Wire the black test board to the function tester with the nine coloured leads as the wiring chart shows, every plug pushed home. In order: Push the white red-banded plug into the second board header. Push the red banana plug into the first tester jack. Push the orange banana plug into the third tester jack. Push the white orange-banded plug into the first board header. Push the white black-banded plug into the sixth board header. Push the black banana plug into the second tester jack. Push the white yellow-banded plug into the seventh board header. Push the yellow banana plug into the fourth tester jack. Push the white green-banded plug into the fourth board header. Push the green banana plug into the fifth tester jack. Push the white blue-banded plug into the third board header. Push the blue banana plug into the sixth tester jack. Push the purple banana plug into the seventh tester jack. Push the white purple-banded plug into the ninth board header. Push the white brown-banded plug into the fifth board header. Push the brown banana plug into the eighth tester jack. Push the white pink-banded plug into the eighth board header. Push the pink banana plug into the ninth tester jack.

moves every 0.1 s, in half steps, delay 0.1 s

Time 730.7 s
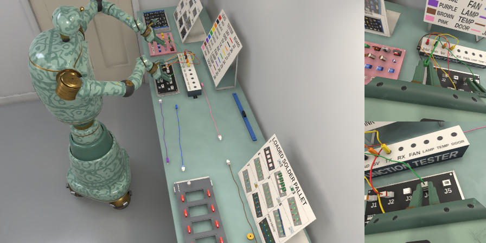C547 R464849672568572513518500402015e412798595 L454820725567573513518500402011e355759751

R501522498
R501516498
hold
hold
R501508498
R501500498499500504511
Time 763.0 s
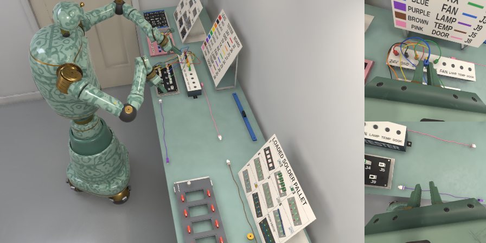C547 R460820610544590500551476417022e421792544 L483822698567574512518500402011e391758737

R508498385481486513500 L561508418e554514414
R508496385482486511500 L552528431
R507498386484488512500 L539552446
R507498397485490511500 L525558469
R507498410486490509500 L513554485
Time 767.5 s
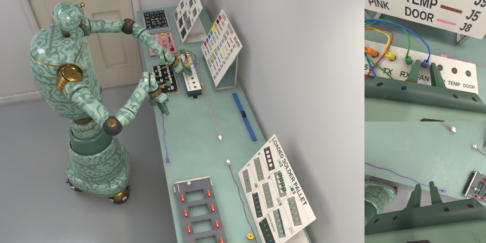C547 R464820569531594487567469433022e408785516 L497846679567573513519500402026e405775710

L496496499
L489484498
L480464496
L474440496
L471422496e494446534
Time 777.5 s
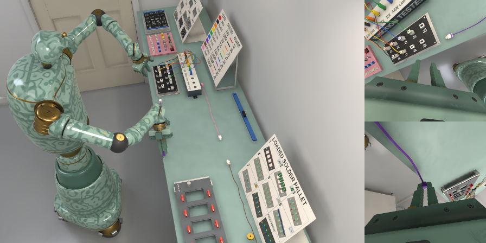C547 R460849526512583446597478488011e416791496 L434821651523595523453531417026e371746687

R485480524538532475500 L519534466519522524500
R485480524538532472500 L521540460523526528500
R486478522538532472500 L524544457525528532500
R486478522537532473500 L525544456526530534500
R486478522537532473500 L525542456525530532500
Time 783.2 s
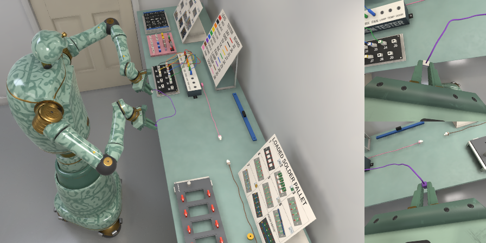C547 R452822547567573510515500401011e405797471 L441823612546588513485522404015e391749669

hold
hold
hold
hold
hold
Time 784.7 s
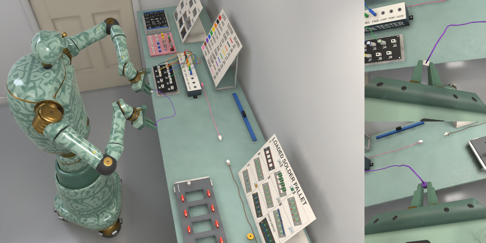C547 R452822547567573510515500401011e405797471 L441823612548587512487520403015e390749670

B512524502
B516533503
B519540504
B522546505
B524550505
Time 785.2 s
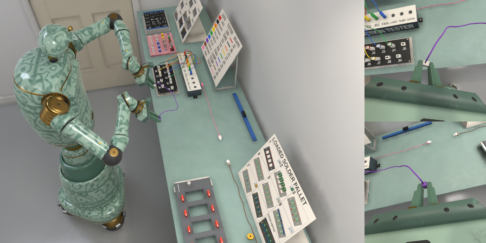C547 R456822563567573511516500401011e410797487 L445823627548587512488520403015e394749685

B526554505
B525554505
B525553506
B524550505
R498498499 B521544504
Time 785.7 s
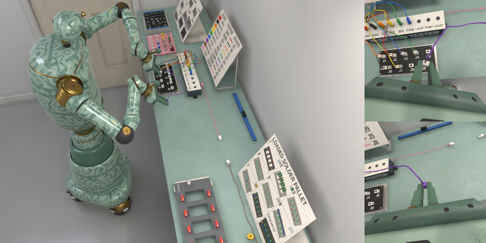C547 R465822594567573512517500402011e421797517 L453823658547587513490520403015e400749715

B518538504
R498498496501500498500 B515531503
B511522502
B506511501
R497498495 L498498496501498498500
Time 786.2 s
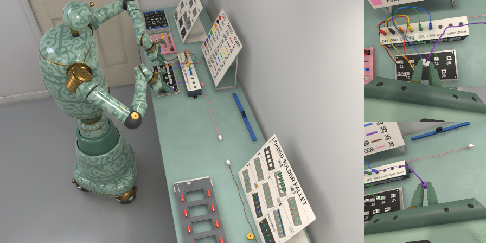C547 R471822616567573512518500402011e427797537 L458823680547587513491520402015e405750735

hold
hold
hold
hold
hold
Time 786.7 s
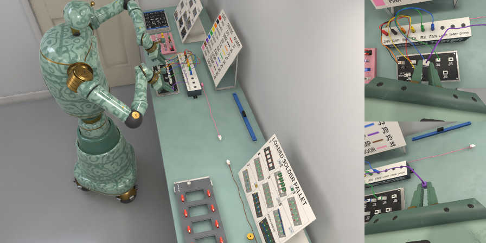C547 R471822616567573513519500402011e428797538 L458823680548587514492520402015e405750736

hold
hold
hold
R507500514 L502498513498498499500
R515500532 L506498527497496495500
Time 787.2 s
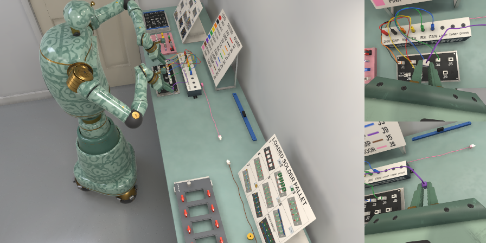C547 R471822616567573513519500402011e428797538 L458823680548587514492520402015e405750736

R527500558 L512496550494492489500
R536500580 L517496568491488486500
R543500596 L521494585488486484500
R548500603 L525494596487484481500
R549500604e522480602 L525494599489484479500
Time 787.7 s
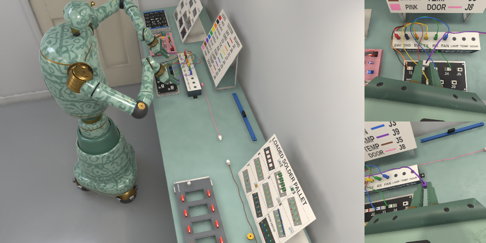C547 R480822635567573512518499402011e433798555 L463822697555582512503513401015e396753746

R549500604e517472602 L525492599489484479500
R549498604e510468604 L521492588489486482500
R546502602e501468605 L517494571492488485500
R545518595e493470603 L512496550494492489500
R540538582 L506498529495496493500
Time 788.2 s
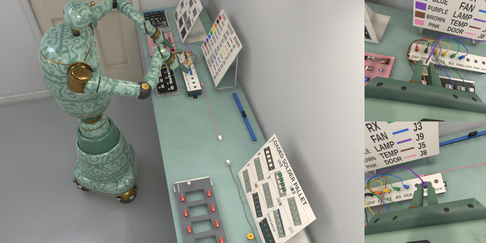C547 R493823662567573512518499402011e436791583 L469821719566574513517502402015e380757757

R525550554 L502498513
R510556528
R503550508
R500536503
R500520500
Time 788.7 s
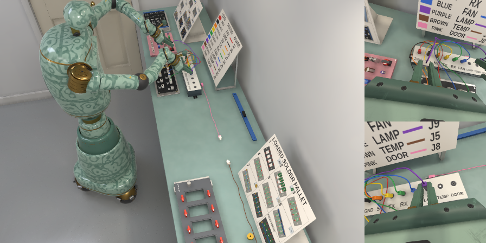C547 R498836672567573512518500402011e431790599 L469820721567573512518500402015e378758758

R498506499
hold
hold
hold
hold
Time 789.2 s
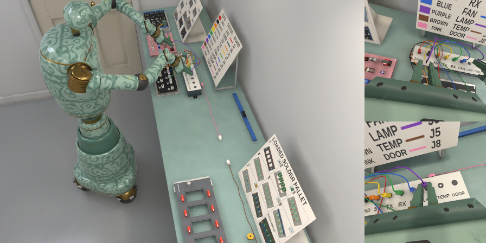C547 R498838672567573513519500402011e431791599 L469820721567573512518500402015e378758758

hold
R500498500
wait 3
R498500499
R498504499500500497500
R500508500501500496500
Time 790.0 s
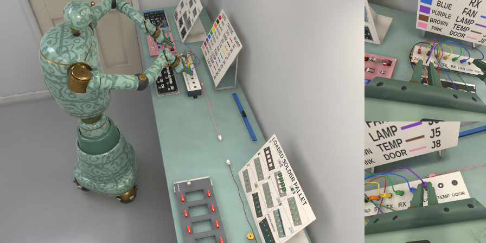C547 R498838672568573513519500402011e431791599 L469820721567573512518500402015e378758758

R500510500
R500510500
R498510499
R497508500
R500508500
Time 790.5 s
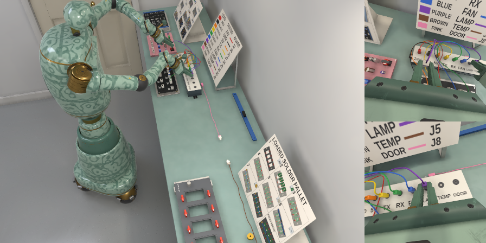C547 R498841672569572513519500402011e430792599 L469820721567573512518500402015e378758758

R500510500
R499512502
R499514502
R499514502
R498512499 L500498500
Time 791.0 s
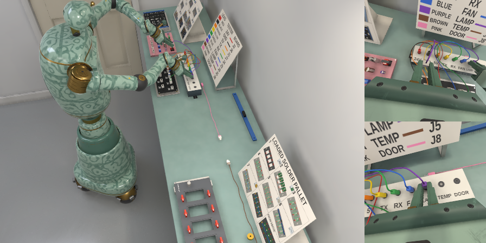C547 R498843672569571513518500402011e429793600 L469820721567573512518500402015e378758758

R498516499
R500518500
R500522500
R499520502
hold
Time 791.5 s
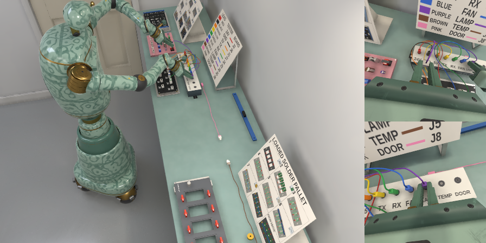C547 R498844672570570513518500402011e429793600 L469820721567573512518500402015e378758758

hold
R500506500
R500500500500500503511
R499498502500500503500
hold
hold
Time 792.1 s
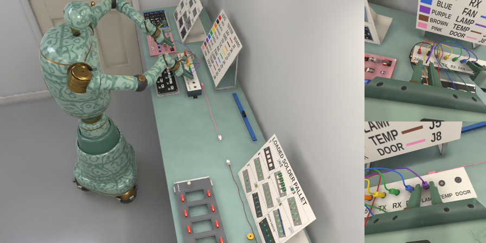C547 R498844672569571513518500402022e429794600 L470820721567573512518500402015e378758758

R497496497
R490484496e509496484
R480466496e514496475
R473444495e515494473
R473426492
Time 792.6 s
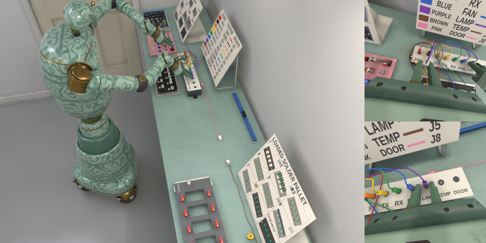C547 R496841672569571513518500402022e430793598 L470820721567573512518500402015e378758758

R475412480497498503500
R476414460493496505500 L498500496
R480440429488492508500e522492432 L495500485
R481472403484488512500e521500412 L491500468
R483490386481484515500e515504401 L483500440500498500500
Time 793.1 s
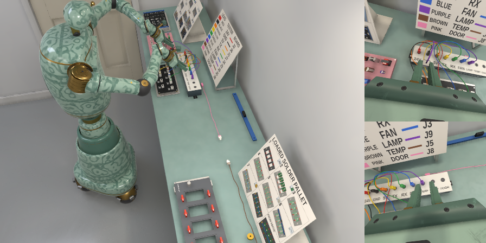C547 R489822663566574513522497403022e435791586 L469820720567573512518500402015e378758758

R482498384480484514500e508502403 L477502416
R482498384480484514500e505496403 L475502401
R481500385478486516500 L472506396e564500460
R482500384480486517500 L472506393
R484498385481486515500 L472504393
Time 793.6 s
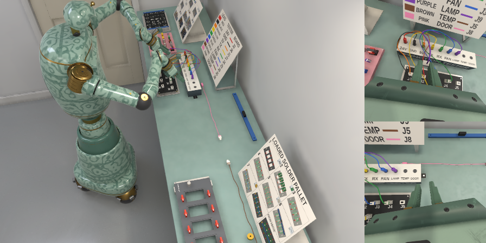C547 R485821634555583508537484408022e437791561 L463821699567573513519500402015e389759751

R481498382478484516500 L469504390
R479498384478484516500 L469506393
R481498382480484517500 L470518397498500499500e567514418
R482498384481486515500 L474534405
R482498384480486514500 L480562429
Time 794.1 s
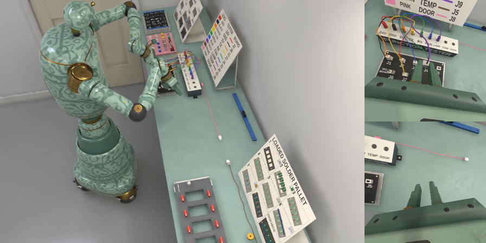C547 R481821605544590500552475418022e433787537 L455824672567573513519500402015e408762734

R481498385480484514500 L487584457
R483496395481486515500 L492582479e506558468
R485496407483488514500 L495566490e502540480
R490498433488492511500 L497550497
R492500458492494506500 L498536499
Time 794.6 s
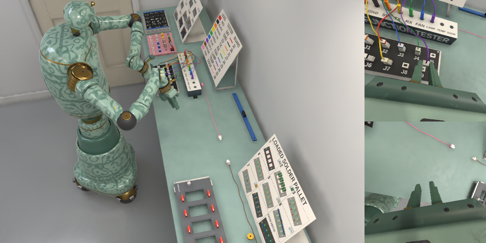C547 R477820577534594490565470430022e424780519 L452841660567573513519500402015e413774721

R496500483 L499518502
R497498495
hold
hold
R500500500
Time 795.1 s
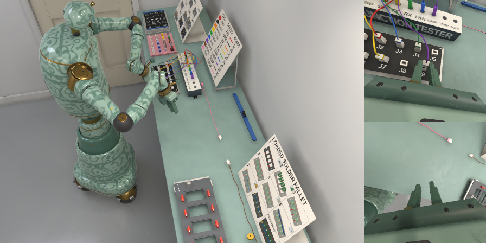C547 R476820571531594488568469433022e421779516 L452846660567573513519500402015e413777721

hold
L500498500
hold
L500498500
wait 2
L499500502
L493504502
L493508502
L494510500
L498510499
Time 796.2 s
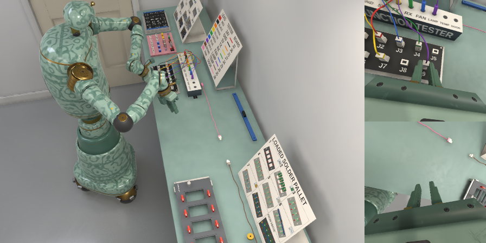C547 R476820571531594488568469433022e422779516 L451847661567573513519500402015e413778721

L500508500
L500508500
L499510502
L500512500
L499516502
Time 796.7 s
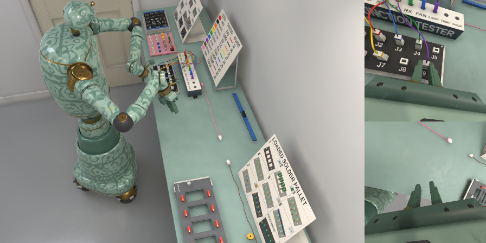C547 R476820571531594488568469433022e422779516 L451849660568573513519500402015e412780720

L500518503500500503500
L500520503
L500516500
hold
hold
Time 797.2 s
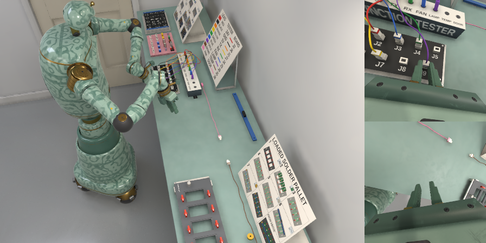C547 R476820571531594488568469433022e422779516 L451851660568572513519500402015e412781720

hold
L499506502
L499498502499500504511
L500496500500500503500
Le504490498
hold
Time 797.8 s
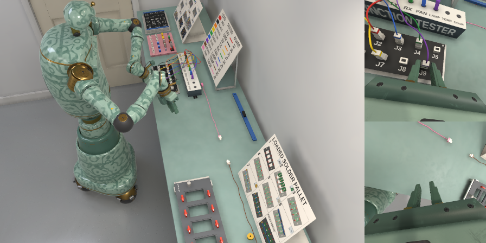C547 R476820571531594488568469433022e422779516 L452851661567573513519500402026e412781720

L497496500
L490486499
L481470497
L477450496
L477432496e505464507
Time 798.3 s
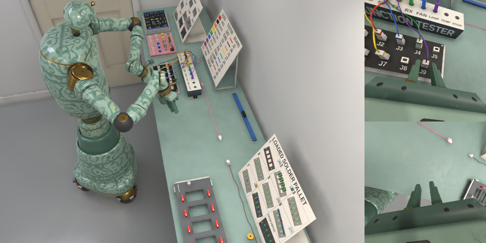C547 R476820571531594488568469433022e422779516 L450847660567573513519500402026e413779721

L481414497e508446509
L486404504502502501500e505434515
L491412529506508508500
L494428559512512516500
L500456585516518524500
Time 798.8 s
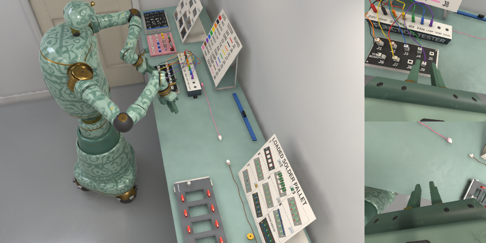C547 R476820571531594488568469433022e422779516 L445827662566575512516502401026e413765726

L504484599519522527500
L507496607519524527500
L507498607520524528500
L507498607519524530500
L506498609519524530500
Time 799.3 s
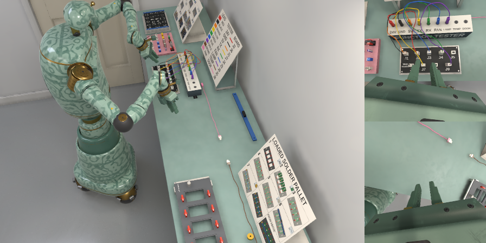C547 R476820571531594488568469433022e421779516 L446821687549586513494519402026e396757747

L505498610520524528500
L504498605520522528500
L503498590517520526500
L504498578516518522500
L502498555511512515500
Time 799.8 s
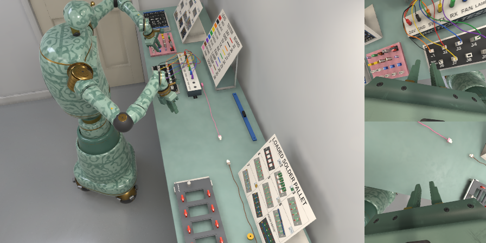C547 R476820571531594488568469433022e421779516 L448821713530593519468529410026e382755756

L501498533506506508500
L500498516
hold
L500500500502500501500
hold
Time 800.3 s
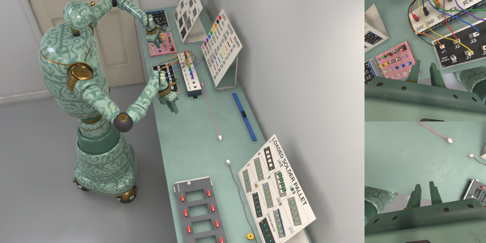C547 R476820571531594488568469433022e422779516 L449820722525594522461531413026e380754757

hold
hold
B501497500
B502492500
B503486500
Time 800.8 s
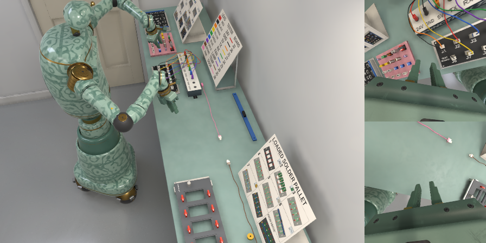C547 R476820571531594488568469433022e422779516 L449820721524594522460531413026e381754756

B504480500
B506473500
B507468501
B508462501
B509457501
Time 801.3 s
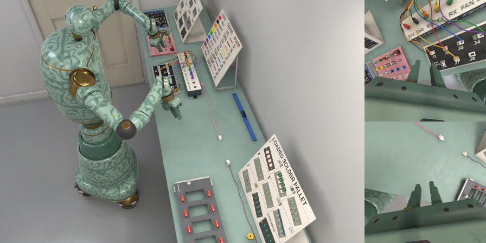C547 R482820559531594488568469433022e426779505 L454820709524594522460531413026e385754745

B510452500
L500498497 B511448500
B513443501
B513439501
B514435501
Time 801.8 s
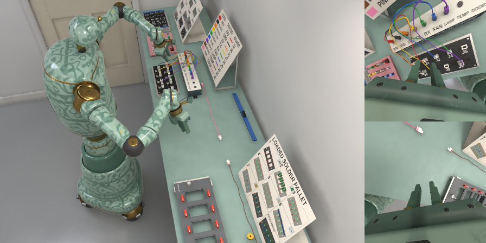C547 R492820533531594488568469434022e437779481 L464820684524594522461531413026e395754721

B514433501
B515430501
B516429501
B516427501
B516425501
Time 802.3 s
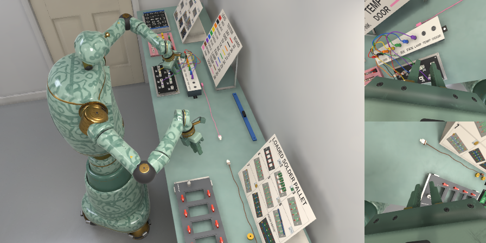C547 R507820500531594488568469434022e451779448 L478820650524594523461531413026e409754688

B516425500
B516425501
B516426501
B516426501
B516428501
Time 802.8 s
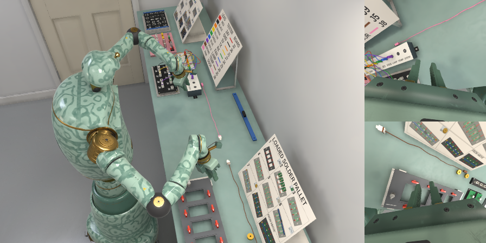C547 R522820463531594488568469434022e467779411 L494820613524594523461531413026e424754651

B515431501
B514432501
B514435500
B513439500
B512443501
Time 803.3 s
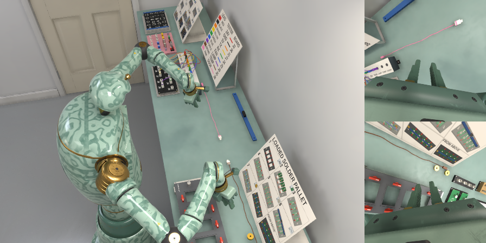C547 R537820430531594488568469434022e482779377 L508820580524594523461531413026e438754617

B512447501
B511452501
B509457500
B508462500
B507468500
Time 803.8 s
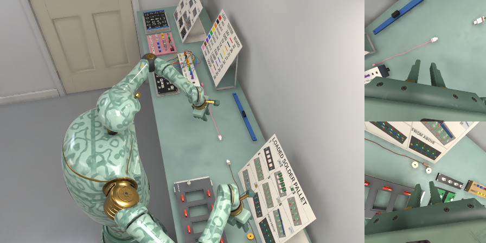C547 R547820406531594488569469434022e493779352 L518820556524594523462531413026e449754592

B506473501
B504479501
B503485500
B502491500
hold
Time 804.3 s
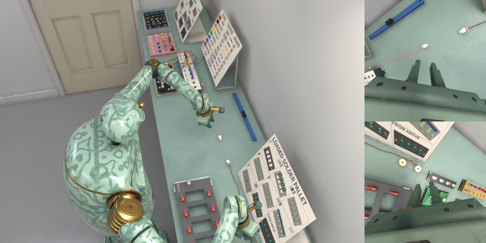C547 R552820395531594489569469434022e498779340 L522820545524594523462531413026e454754580

hold
hold
hold
hold
L502504494503504503500
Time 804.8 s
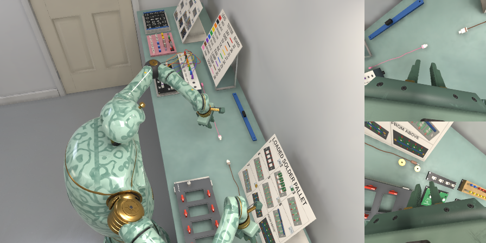C547 R552820395531594488569469434022e499779339 L522820545524594523462531413026e454754579

L506510487505508507500
L511518475509514514500
L516524464515520519500
L524534452520528526500
L527540444525532530500
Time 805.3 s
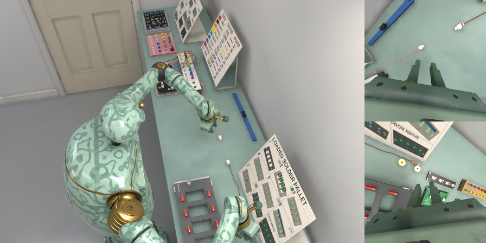C547 R552820395531594488569469434022e499779339 L525825539517594529448533421026e462755574

L530544441526534531500
L530542441526534531500
L530542441525536532500
L530542441525536532500
L532542443526536531500
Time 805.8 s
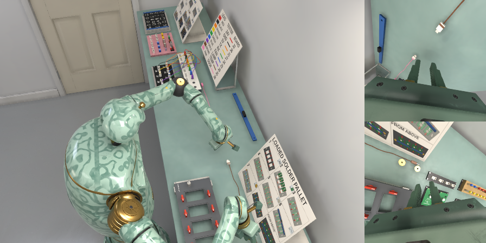C547 R552820395531594488569469434022e499779339 L533836524501588547418528450026e485759551

L532542443526536531500
L530544447526536531500
L527544454526534531500
L520544465524532527500
L514538475518526521500
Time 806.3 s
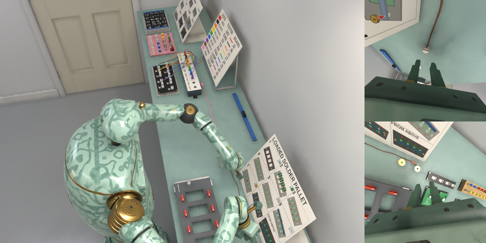C547 R552820395531594488569469434022e499779339 L541848510495575567402509483026e495773521

L509528487514518515500
L505516494509512508500
L503508497505506504500
hold
hold
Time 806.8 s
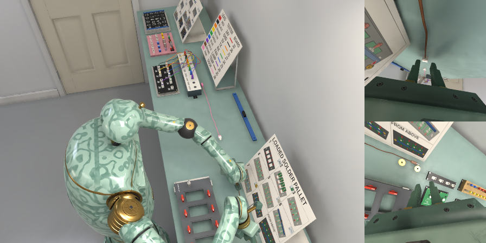C547 R552820395531594488569469434022e499779339 L543853507496568573400500495026e494782507

hold
L499504513
L499510523498502499500
L499514526
L500516521
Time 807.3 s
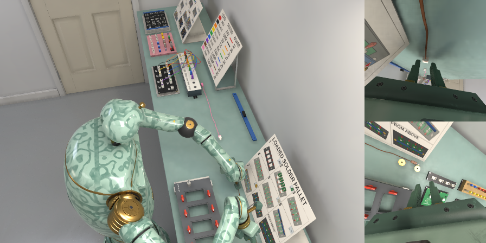C547 R552820395531594488569469434022e499779339 L543855510497568573400500496026e494783509

L498516514
L498514509
L498508506
hold
hold
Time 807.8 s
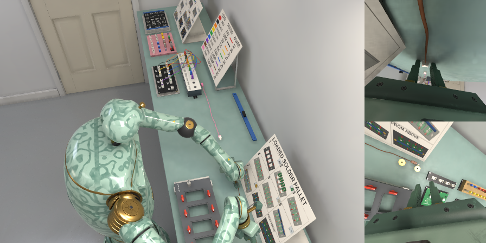C547 R552820395531594488569469434022e499779339 L543858513498568573400500496026e493785511

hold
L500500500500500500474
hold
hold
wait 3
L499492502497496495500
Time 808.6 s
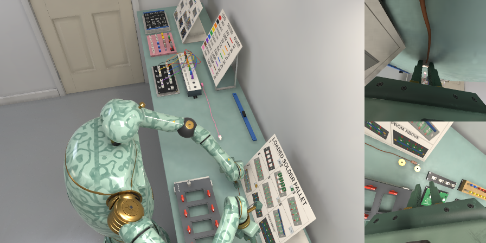C547 R552820395531594488569469434022e499779339 L543858513497568573400500496015e493785511

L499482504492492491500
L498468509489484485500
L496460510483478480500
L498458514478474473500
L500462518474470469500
